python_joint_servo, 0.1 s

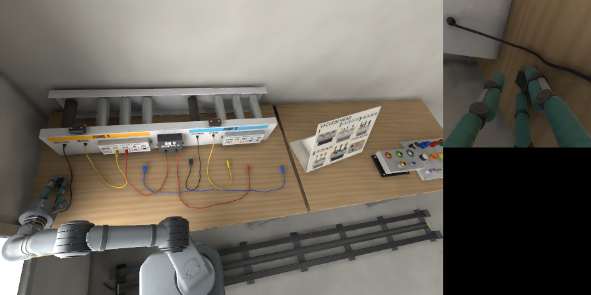R joints -24 -61 62 68 -93 81 -48, 500 537 25, 88 1 -48, -23 -87 -44, 35. Torso joints 656. Base. Camera 132 43 1004, 42 -22 -88, -17 -97 16
arm.servo_j([-0.427, -1.064, 1.076, 1.195, -1.626, 1.407, -0.838])
arm.gripper.move(0.035)
torso.move(0.656)
base.move(0.000, 0.000, 0.000)

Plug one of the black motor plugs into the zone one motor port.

arm.servo_j([-0.424, -1.065, 1.079, 1.194, -1.621, 1.400, -0.833])
